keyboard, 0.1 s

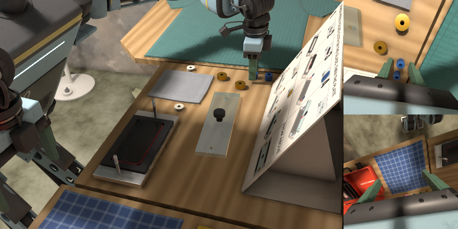R -276 443 448, 0 100 0, 43 0 90, 110. L 184 612 992, 0 100 0, 29 0 96, 44. Camera 635, -6 60 80, 100 9 0

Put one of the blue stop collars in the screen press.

L> x5
